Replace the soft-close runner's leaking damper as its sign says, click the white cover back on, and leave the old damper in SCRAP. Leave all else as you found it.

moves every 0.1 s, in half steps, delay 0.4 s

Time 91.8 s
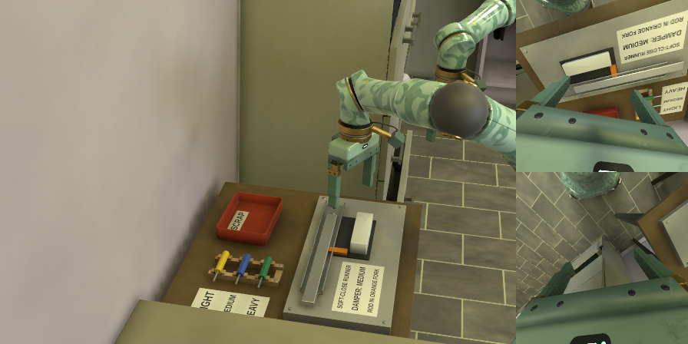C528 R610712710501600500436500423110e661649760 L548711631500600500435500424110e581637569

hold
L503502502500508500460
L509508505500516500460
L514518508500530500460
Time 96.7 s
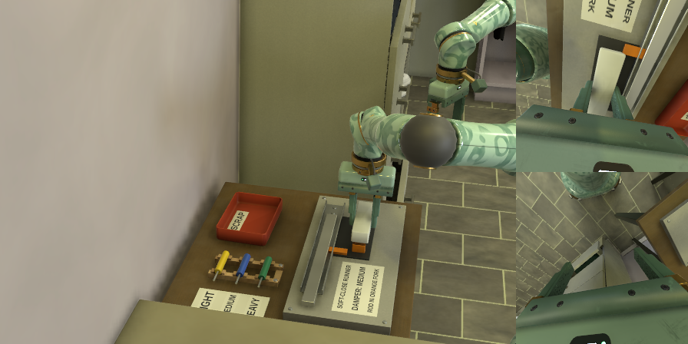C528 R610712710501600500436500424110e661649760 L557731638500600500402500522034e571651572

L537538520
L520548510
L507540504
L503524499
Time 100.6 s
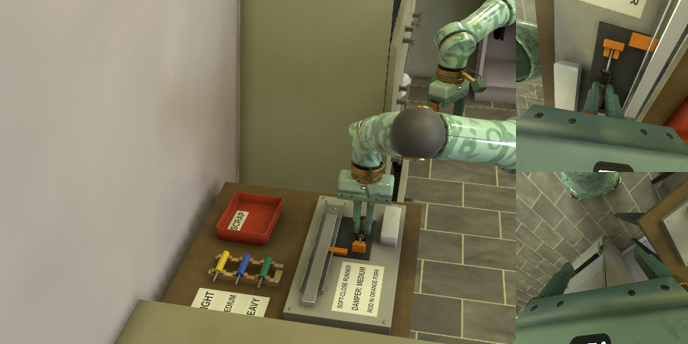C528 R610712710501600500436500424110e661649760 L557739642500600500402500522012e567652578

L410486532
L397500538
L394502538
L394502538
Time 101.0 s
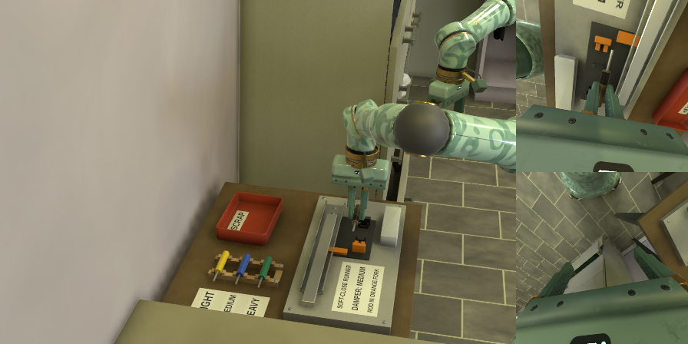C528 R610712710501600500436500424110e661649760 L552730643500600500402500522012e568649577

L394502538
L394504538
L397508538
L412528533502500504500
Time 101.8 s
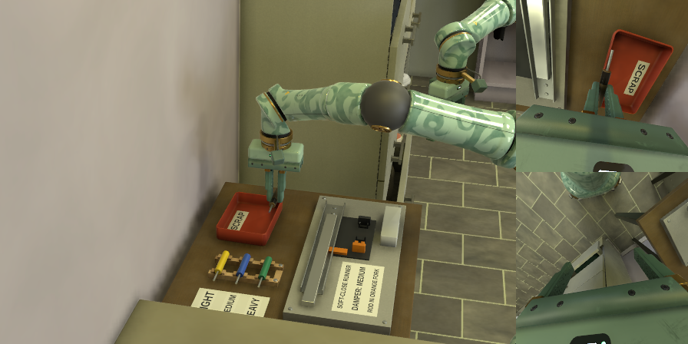C528 R610712710501600500436500424110e661649760 L509731660501600500402501522012e558653609

L501520498499500502500
L501508498
hold
hold
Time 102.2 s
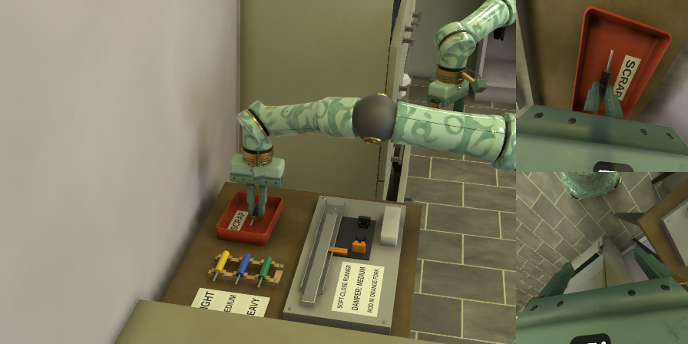C528 R610712710501600500436500424110e661649760 L501743663500600500402500521012e556664621

hold
hold
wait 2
L501496498
hold
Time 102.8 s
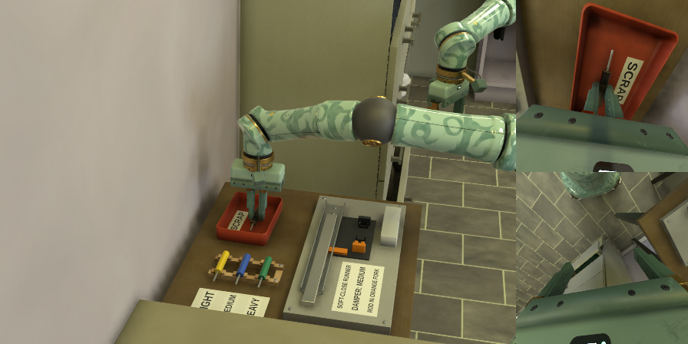C528 R610712710501600500436500424110e661649760 L501745663500600500402500521012e556666621

hold
hold
L502500501500500500518
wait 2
L501498498
L501490498
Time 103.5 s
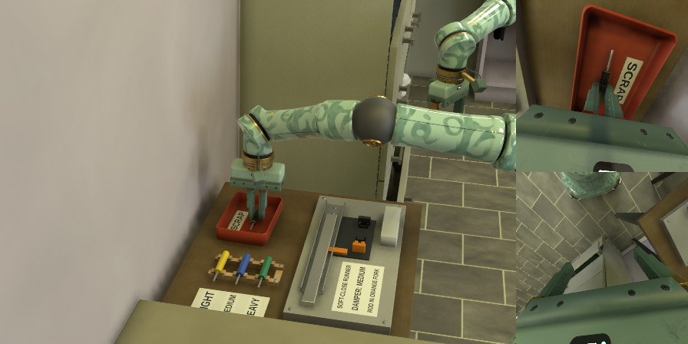C528 R610712710501600500436500424110e661649760 L501744663500600500402500521012e556666621

L501476498
L500458488500500500504
L498438468
L495444439
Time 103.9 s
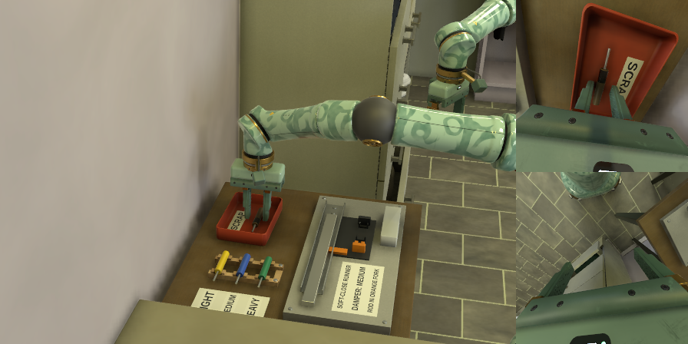C528 R610712710501600500436500424110e661649760 L501744663500600500402500521030e556666621

L490470409
L488492394
L487500391
L489500392
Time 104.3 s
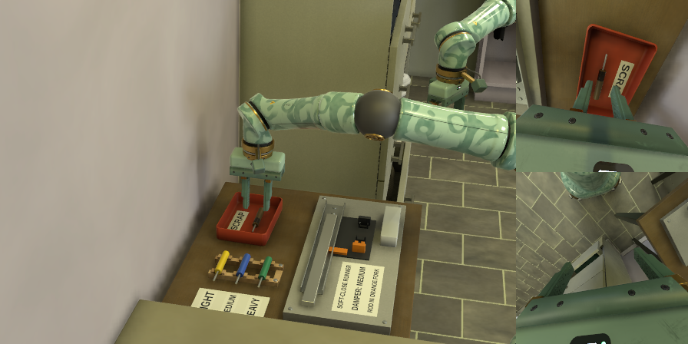C528 R610712710501600500436500424110e661649760 L501734658499600500402499521034e556661617

L488500389
L488500397
L490506409
L494512433
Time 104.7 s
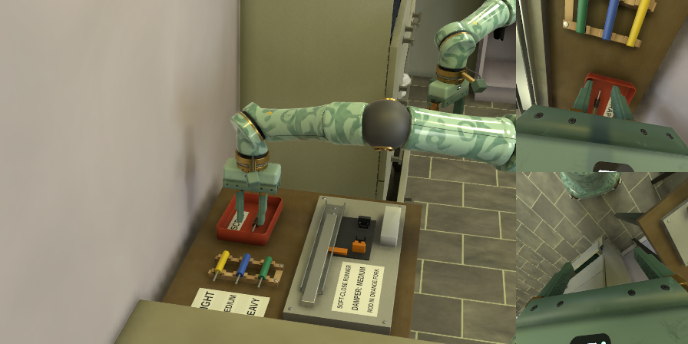C528 R610712710501600500436500424110e661649760 L498733636500600500402500522034e557658601

L496516460
L499514483
L500506496
hold
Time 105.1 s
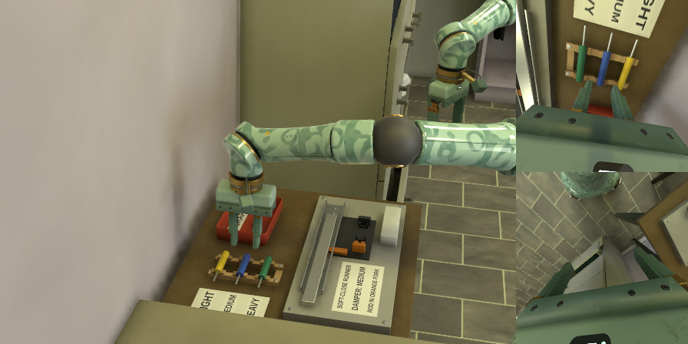C528 R610712710501600500436500424110e661649760 L495734616500600500402500522034e560661589

hold
L501510498
L499520497
L499524497
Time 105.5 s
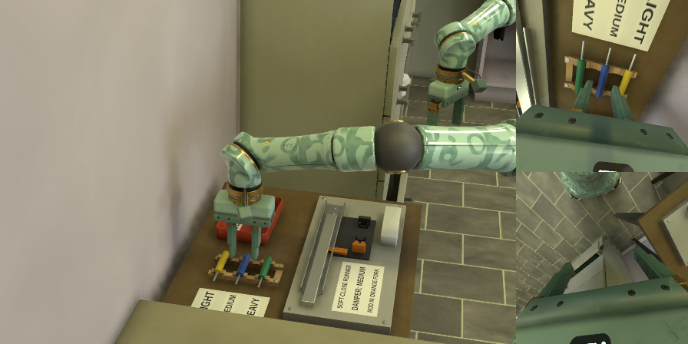C528 R610712710501600500436500424110e661649760 L495736612500600500402500522034e560663587

L500522500
L502520501
L502514501
L501508498
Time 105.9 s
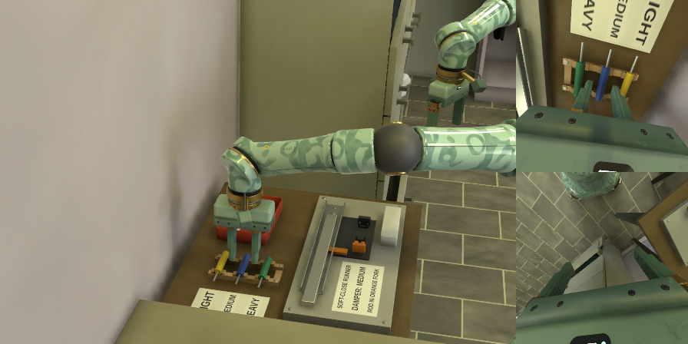C528 R610712710501600500436500424110e661649760 L495739612500600500402500521034e560664587

L501502498
hold
L502498501500500500466
hold
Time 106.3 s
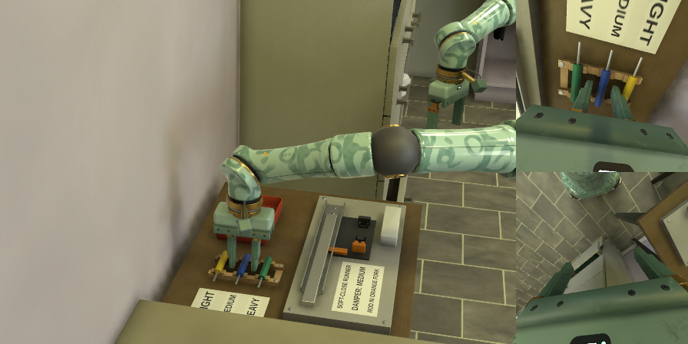C528 R610712710501600500436500424110e661649760 L495743612500600500402500521034e560665588

hold
hold
hold
hold
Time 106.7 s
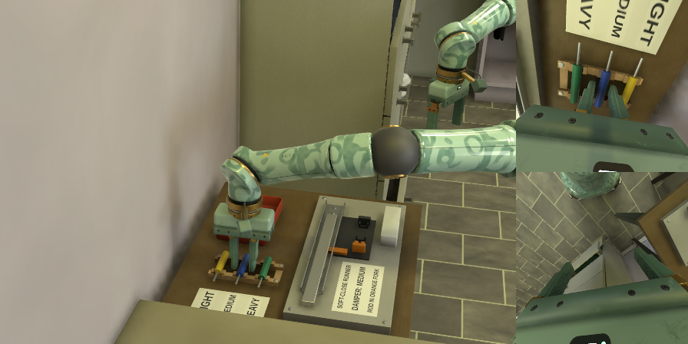C528 R610712710501600500436500424110e661649760 L495743612500600500402500521013e560666588

L500484500
L503468499
L514446504
L529432511497500501500
L557448526496500500500
L582474539
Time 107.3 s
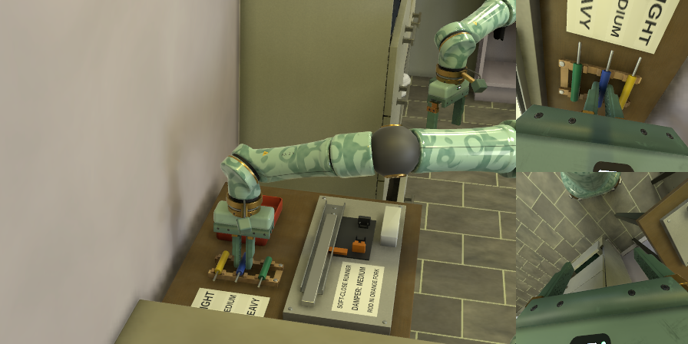C528 R610712710501600500436500424110e661649760 L494741612500600500402500522012e560665588

L595492544497500498500e524498454
L598498546497500498500e521502461
L598500546497500498500
L600502547497498498500
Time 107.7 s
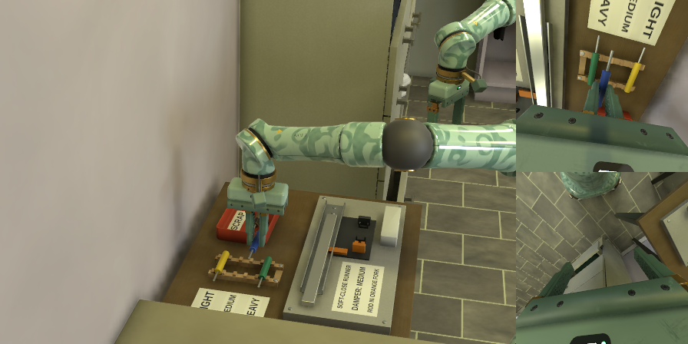C528 R610712710501600500436500424110e661649760 L503730616498600498402499522012e563659581

L600502547
L598500546497500501500
L598500546
L597502545497500498500e494482517
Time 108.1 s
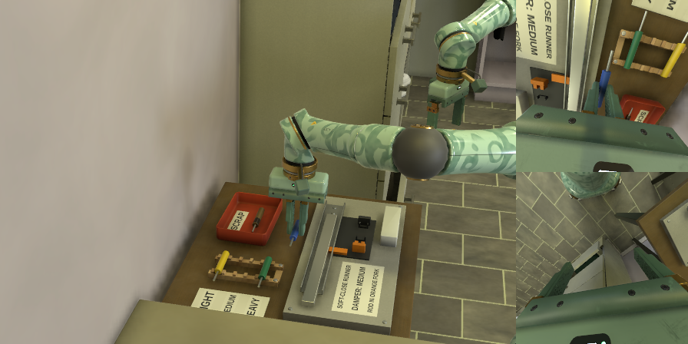C528 R610712710501600500436500424110e661649760 L523729625498600496402499522012e568658573

L586506539497500498500
L571512534
L546518521498500499500
L524520510
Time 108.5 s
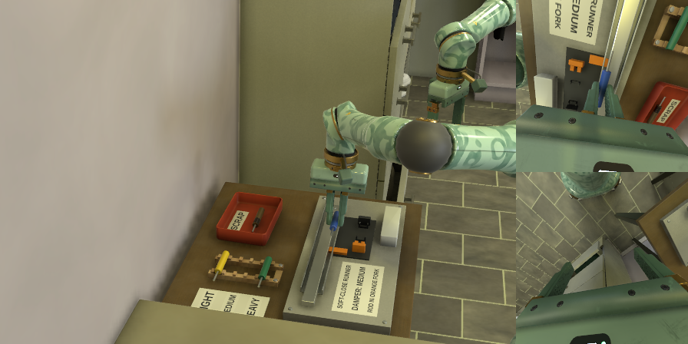C528 R610712710501600500436500424110e661649760 L544730635497600494402499521012e569655572

L510512504
hold
hold
L501500498
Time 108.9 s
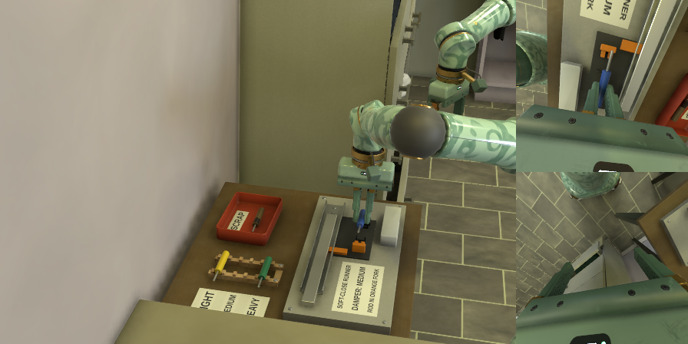C528 R610712710501600500436500424110e661649760 L557733641498600491402500522012e567651578

L499504497
L499508497
L501510498
L502512501
L501512503
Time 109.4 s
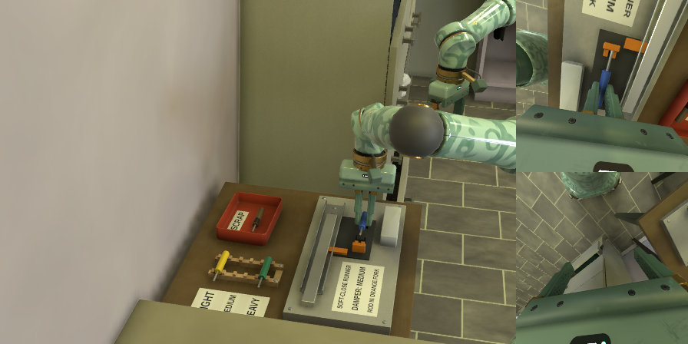C528 R610712710501600500436500424110e661649760 L557734641498600492402500522012e567651579

L501510506
L502508504504500500500
L502508501508500498500
L501510498511500497500
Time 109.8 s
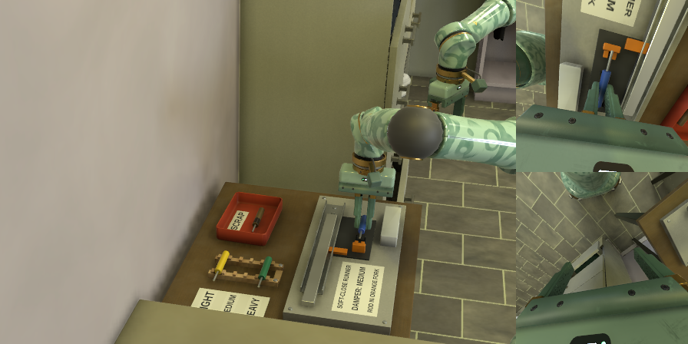C528 R610712710501600500436500424110e661649760 L557736641498600491402500522012e566652579

L501510498511500497500
L501508498508500498500
L501506498503500499500
hold
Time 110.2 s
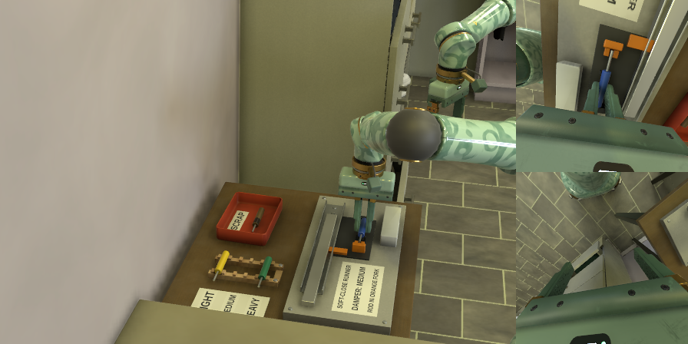C528 R610712710501600500436500424110e661649760 L557738641499600494402500521012e566654579

hold
hold
L501502498
L501500498500500500516
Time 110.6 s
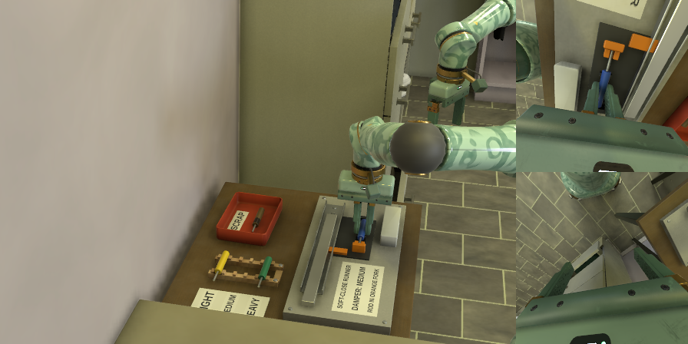C528 R610712710501600500436500424110e661649760 L557739641500600500402500522012e567657575

hold
hold
hold
L500496500
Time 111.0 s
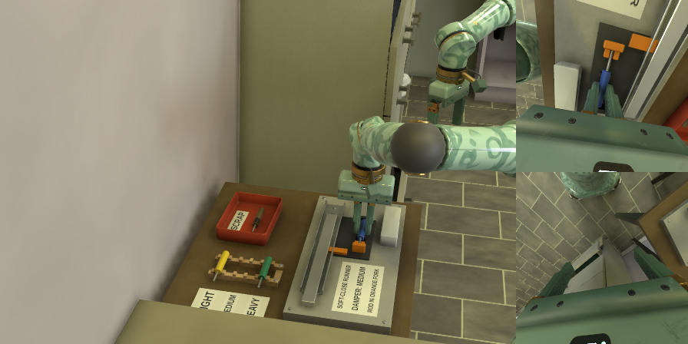C528 R610712710501600500436500424110e661649760 L557739641500600500402500522012e567657575

L500482500
L503468502
L522462506
L541466513500500500530e502488504
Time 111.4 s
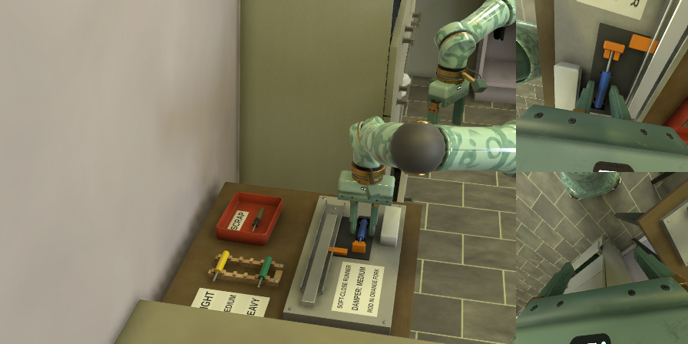C528 R610712710501600500436500424110e661649760 L557739641500600500402500522028e567657575

L558480519e497486512
L566496522e493480524
L554502519e492478528
L537502513
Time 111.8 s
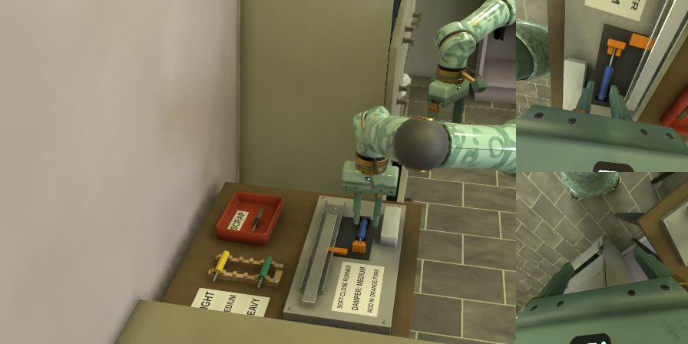C528 R610712710501600500436500424110e661649760 L560733642499600500402499522028e568655574

L517500506501500498500
hold
hold
hold
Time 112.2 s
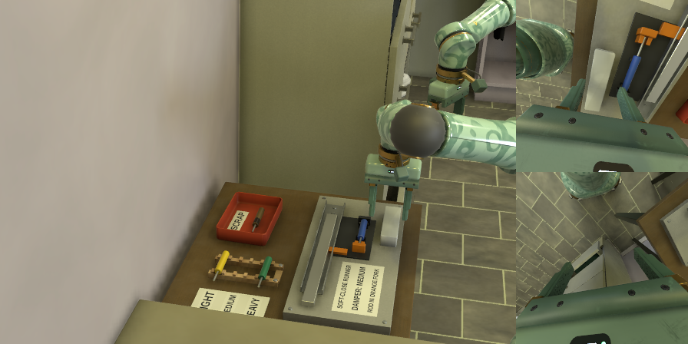C528 R610712710501600500436500424110e661649760 L572732646499600500402499522058e567651578

L500510500
L500522500
L500528500
L500526500
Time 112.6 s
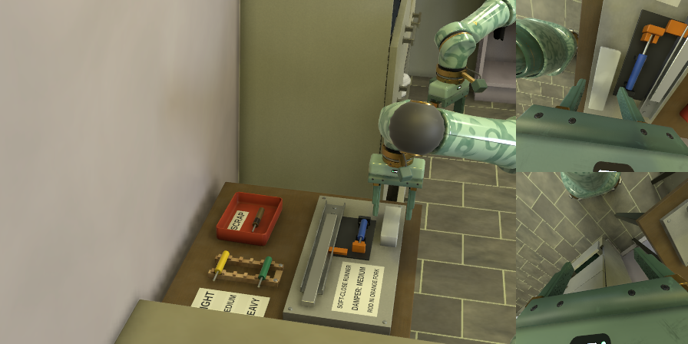C528 R610712710501600500436500424110e661649760 L573732646500600500402500522058e567650579

L503522499
L503518499
L501510498
hold
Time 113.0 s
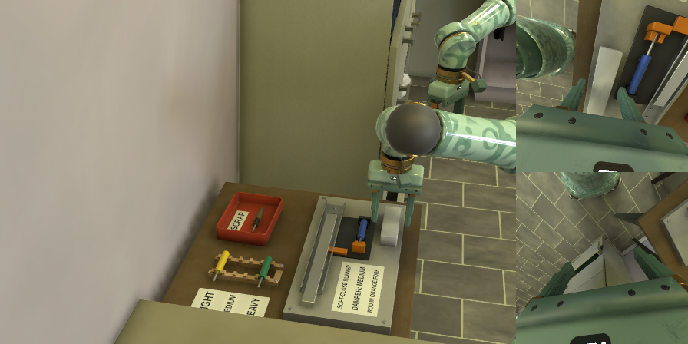C528 R610712710501600500436500424110e661649760 L573737647500600500402500522058e566651581

hold
L502498501500500500460
L502500501500500500460
L500500500500500500460
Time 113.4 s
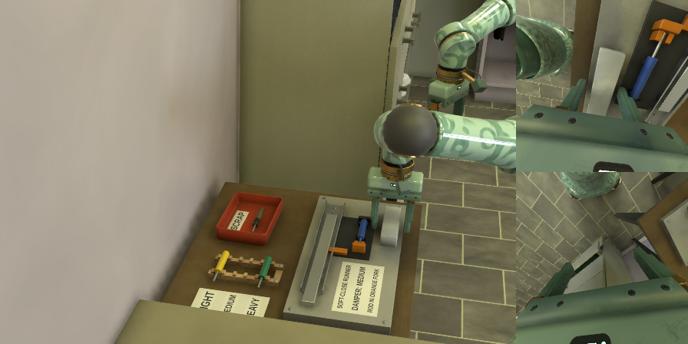C528 R610712710501600500436500424110e661649760 L573740647500600500402500522058e565653582

hold
hold
hold
hold
